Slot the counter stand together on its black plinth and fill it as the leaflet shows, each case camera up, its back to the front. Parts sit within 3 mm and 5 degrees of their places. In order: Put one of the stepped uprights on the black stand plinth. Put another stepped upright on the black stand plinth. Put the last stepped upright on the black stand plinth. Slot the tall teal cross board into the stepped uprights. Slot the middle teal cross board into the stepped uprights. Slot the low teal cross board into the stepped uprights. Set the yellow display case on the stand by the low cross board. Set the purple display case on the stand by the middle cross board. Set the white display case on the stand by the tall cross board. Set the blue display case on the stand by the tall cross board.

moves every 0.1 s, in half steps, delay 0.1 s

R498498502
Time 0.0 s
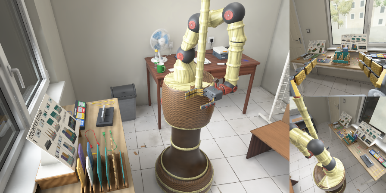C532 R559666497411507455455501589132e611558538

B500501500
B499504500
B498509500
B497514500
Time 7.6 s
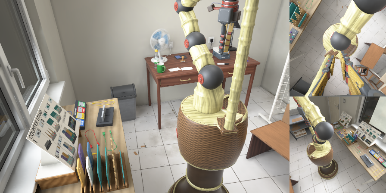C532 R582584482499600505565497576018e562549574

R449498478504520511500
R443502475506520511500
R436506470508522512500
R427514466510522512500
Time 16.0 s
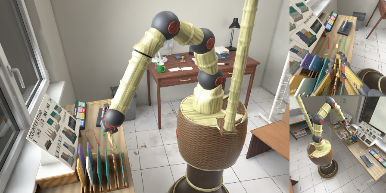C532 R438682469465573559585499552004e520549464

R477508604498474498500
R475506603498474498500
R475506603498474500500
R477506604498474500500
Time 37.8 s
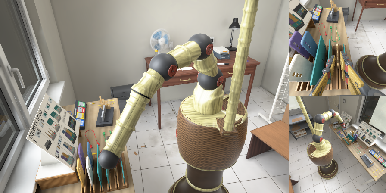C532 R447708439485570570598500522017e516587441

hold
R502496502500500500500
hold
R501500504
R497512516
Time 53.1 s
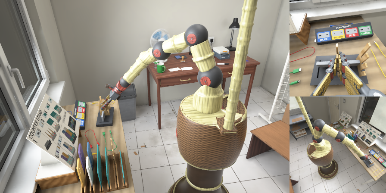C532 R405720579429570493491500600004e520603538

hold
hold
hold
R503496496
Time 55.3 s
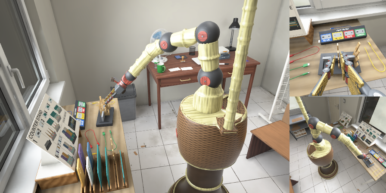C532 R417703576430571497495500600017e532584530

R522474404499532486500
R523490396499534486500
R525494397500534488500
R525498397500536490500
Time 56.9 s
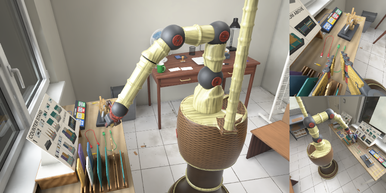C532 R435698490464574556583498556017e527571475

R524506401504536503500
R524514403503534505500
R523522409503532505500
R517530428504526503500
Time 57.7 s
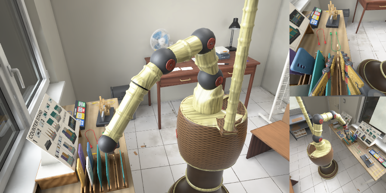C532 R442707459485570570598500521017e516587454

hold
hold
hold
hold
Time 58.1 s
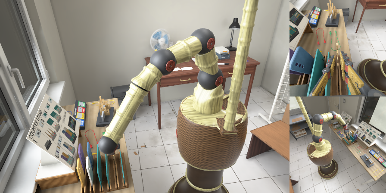C532 R442708459485570569598500521017e516587454

R501498504
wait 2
R502496502
hold
R501500504
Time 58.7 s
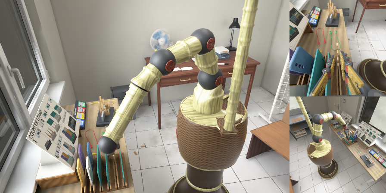C532 R442708459485570569598500521017e516587454

R499512514
R497528528
R494538535
R493540537
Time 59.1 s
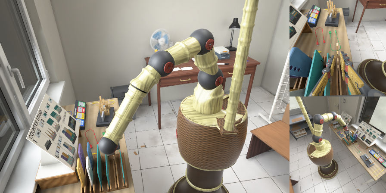C532 R440714464485570569598500521017e513590455

R496534534
R499528528
R498518520
R500510512
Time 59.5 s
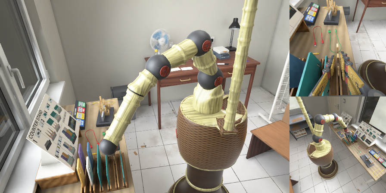C532 R439721470485570569598500521017e511594457

R501502504
R502498502
R502496502498498502483
R502496502e507518505
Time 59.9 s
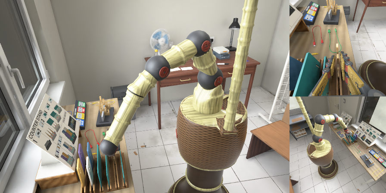C532 R439722470484571569598500522017e511594457

R502496502500500500500
hold
R502496500
hold
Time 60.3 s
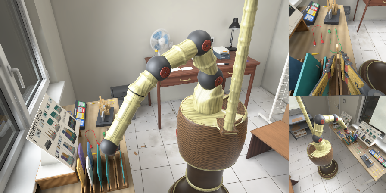C532 R439721470484571569598500522010e512595458

hold
hold
hold
hold
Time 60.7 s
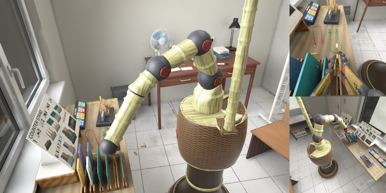C532 R439721470484571569598500522004e512595458

hold
hold
R502470502e505494505
R502440502e516474511
R499414508500496500500
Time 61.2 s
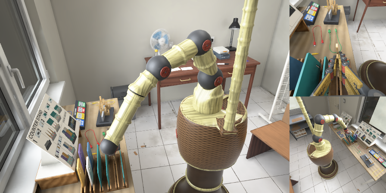C532 R439718470484571569597500522004e514591459

R494404519500492500500
R487408540498484498500
R479420561498474498500
R476442575498468498500
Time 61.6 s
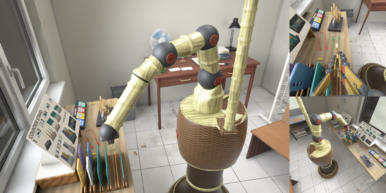C532 R437699476478572566595500531004e522576467

R475462579498464498500
R471478580498464498500
R471490580498462498500e521482555
R471496578496462497500e521488555
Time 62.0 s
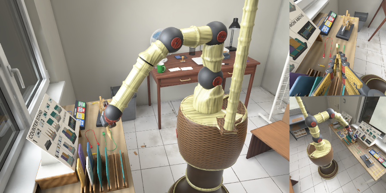C532 R431692493463573557583499555004e528569480

R473498579496462497500e519490554
R473496579496462499500e515494554
R475498579496462499500e511496553
R473496579496462499500e507498552
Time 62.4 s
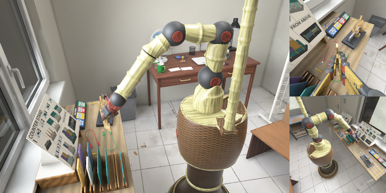C532 R424692510450575543565499576004e532566491

R473496580498462498500
R473498580498462500500
R471498580498462500500
R473498580498462502500
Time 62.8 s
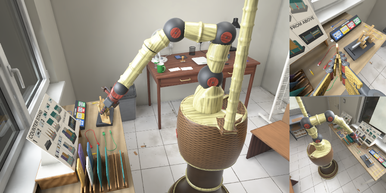C532 R418692527442577527541499591004e532566503

R473496580497464504500
R473496579499464506500
R471498578501464508500
R474508577500464510500
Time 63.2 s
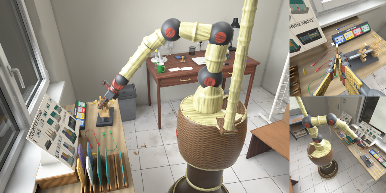C532 R412692543435575509514500599004e530571514

R477518571500466512500
R484530554500476510500e475558548
R490540533501486506500e469544537
R496534513501494504500
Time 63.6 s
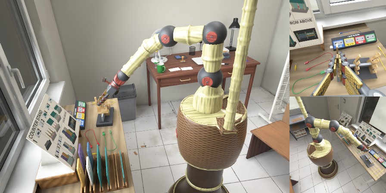C532 R408698557430571494493501600004e526581525

R500520502
hold
R503500496
hold
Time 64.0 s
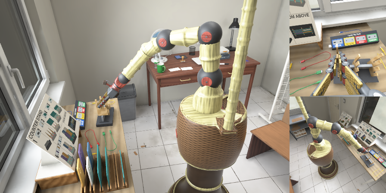C532 R407702558429570494491500600004e526584525

R500498498
hold
hold
R505496497
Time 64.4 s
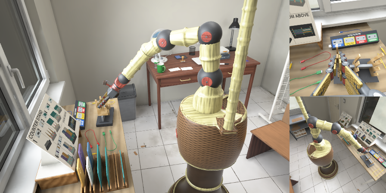C532 R407702558429571494491500600004e526584525

R505496495
hold
R501494496
hold
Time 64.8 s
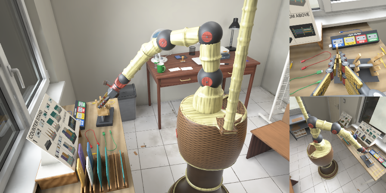C532 R407702558429570494491500600004e526584525

hold
R503514496502498498500
R501530496503498496500
R499540496501500494500
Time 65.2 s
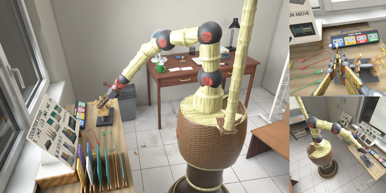C532 R407706557431572494490499600004e524586526

R498538498501500494500
R500534498501500494500
R500526498
R500518498500502498500
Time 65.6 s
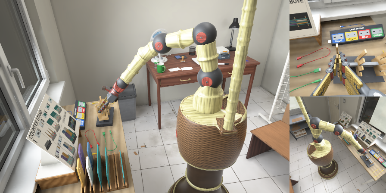C532 R406714557433574494490500600004e520590527

R500510498500500498500
R502502498
hold
hold
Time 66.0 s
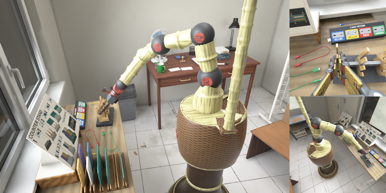C532 R406716557434575494490500600004e519591528

hold
hold
R502500498502502500500
R502502498
R501502496
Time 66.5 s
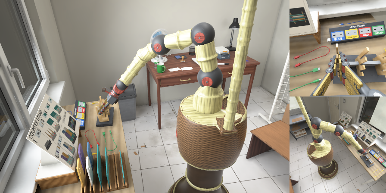C532 R406716557434575495491499600004e519591527

R502500498
R502502498
hold
R498500498
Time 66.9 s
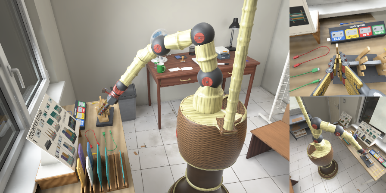C532 R406717557434575495491499600004e519592527

hold
R502498498499500504500
R507498497499500506500
R509500498501500508500
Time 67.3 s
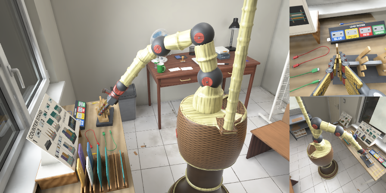C532 R406718557433574495491499600004e520594527

R509502498501500508500e506520499
R508504499499500506500e497512504
R506506499499500504500e493510505
R504508499500500502500e491510504
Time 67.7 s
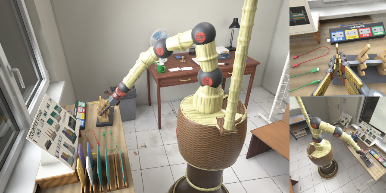C532 R407719557430571495491499600004e522596527

Re491508504
R502496498
hold
hold
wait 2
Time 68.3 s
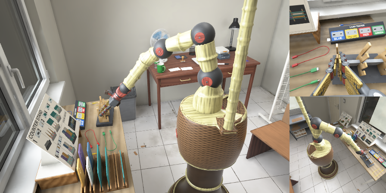C532 R407720557429571495491499600004e521596527

hold
R502496498500500500511
hold
hold
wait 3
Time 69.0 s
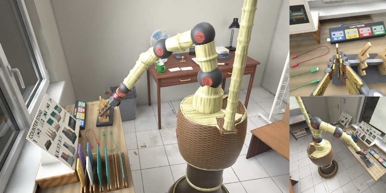C532 R407720557429571495491499600016e521596527

hold
hold
R521476498
R541456499
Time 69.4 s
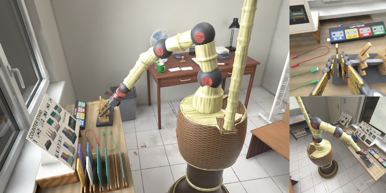C532 R408719557429571495491499600017e523595527

R554442494500504498500
R555442479499508496500
R538458446498516489500
R519476416499526484500
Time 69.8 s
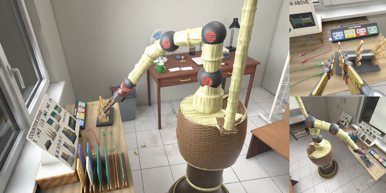C532 R419708553431573499498500600017e531583521

R509486398499532482500
R509484394499534484500
R511484394500534488500
R513482395499534492500
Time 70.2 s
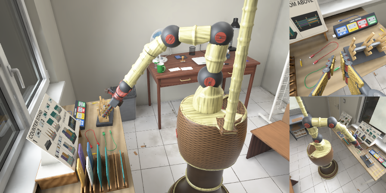C532 R420705531441580514522499598017e532575507

R513482395501534494500
R511482396503534496500
R509484398502532500500
R509484398504532503500
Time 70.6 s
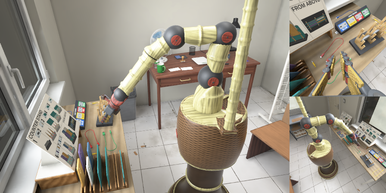C532 R422702508448580529546497589017e533574493

R509482398504532503500
R509482398503532505500
R510484400503534505500
R510484400503534505500
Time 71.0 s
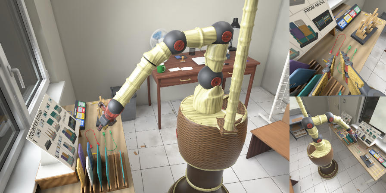C532 R424699486454578543566497575017e531577481

R508482400503532505500
R508482400506532503500
R508482400506532503500
R509484398503534505500
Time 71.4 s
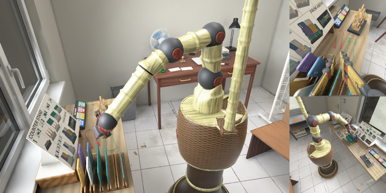C532 R425696464464575556582497557017e524582466

R510486398503534505500
R510490400503532505500
R508498402503532505500
R507506406503530505500
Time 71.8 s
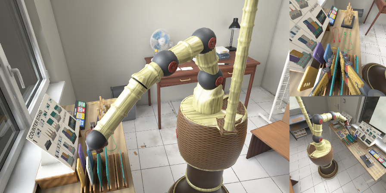C532 R427695441477572565594499535017e516591450

R507518428504524503500
R506528454502516502500
R504524480500508502500
R503514494
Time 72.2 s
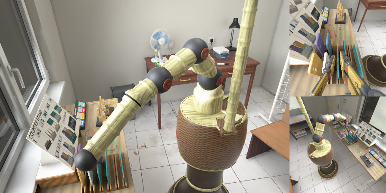C532 R428700429485570570598499522017e511602440

R502504502
hold
hold
hold
hold
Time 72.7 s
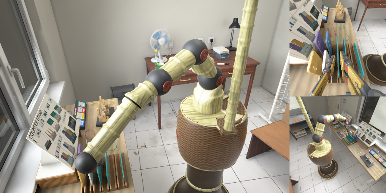C532 R428701429485571569598500522017e511603440

hold
R503496507
hold
hold
hold
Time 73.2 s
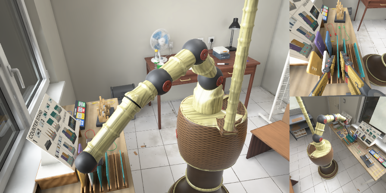C532 R428701430485571569598500522017e511602441

R500518512
R498538522
R499548526500502500500
R498540522
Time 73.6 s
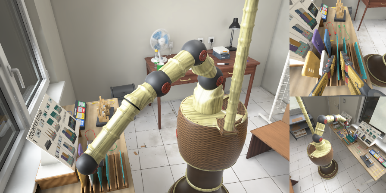C532 R427708433485571569598499521017e509606441

R501530518
R500514512
R503504507
R504498503
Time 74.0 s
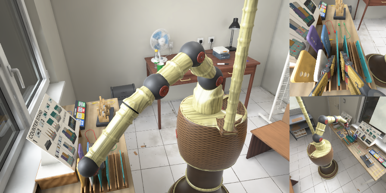C532 R427713435486571569598500521017e508608442

hold
R502496502500500500483
Re491502492
R502496502
hold
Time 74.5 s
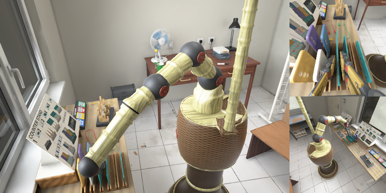C532 R427713435486571569598500521016e508608441

hold
hold
hold
hold
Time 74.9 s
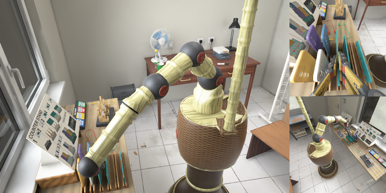C532 R427713435486571569598500521004e508608441

hold
hold
R502472502
R501444504
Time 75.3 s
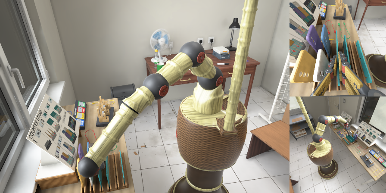C532 R427713435486571569598499521004e508607442

R500420510
R500410524
R492414545500502500500
R486424565500504500500
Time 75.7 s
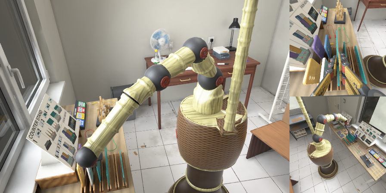C532 R426697438485571569598500521004e511594447

R483440580
R482452586502504500500
R483462592502506500500
R480470596
